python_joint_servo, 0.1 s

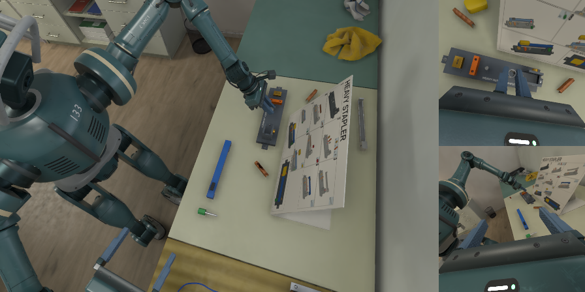R joints 47 31 -19 94 -62 85 -41, 460 -95 304, -14 97 -20, 98 11 -16, 110. L joints -26 120 -11 107 -118 22 73, 472 503 102, 56 17 -81, 30 -95 1, 15. Torso joints 369. Base. Camera 676 -22 851, -34 35 -88, 84 53 -11
right.servo_j([0.817, 0.540, -0.338, 1.645, -1.088, 1.487, -0.709])
right.gripper.move(0.110)
left.servo_j([-0.459, 2.098, -0.191, 1.864, -2.068, 0.383, 1.273])
left.gripper.move(0.015)
torso.move(0.369)
base.move(0.000, 0.000, 0.000)

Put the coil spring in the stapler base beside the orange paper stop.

left.servo_j([-0.475, 2.034, -0.223, 1.770, -2.060, 0.384, 1.271])
left.gripper.move(0.010)
